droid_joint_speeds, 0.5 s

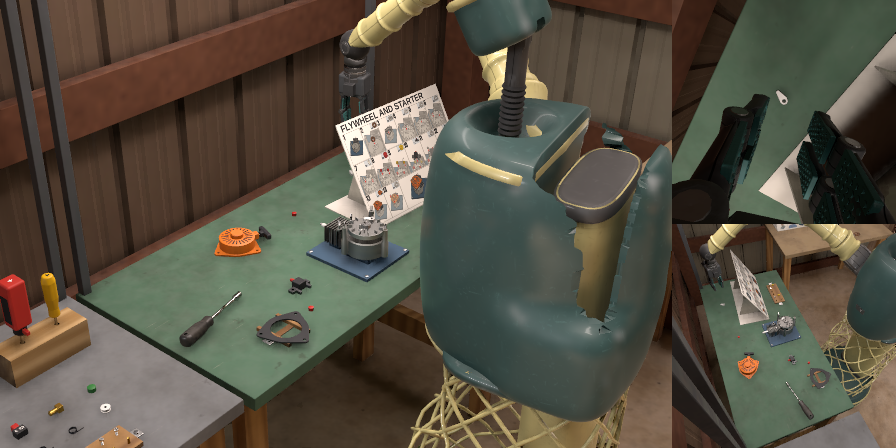R joints 136 36 -8 81 -25 -50 68, 757 -645 173, -1 0 -100, -99 -11 1, 38. Torso joints 707. Base. Camera -496 1527 1279, 45 -74 -50, -85 -52 0

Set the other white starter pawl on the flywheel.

[-0.29, -0.11, -0.14, -0.03, 0.40, 0.26, 0.87, 0.66, 0.004, 0.000, 0.000, 0.000]
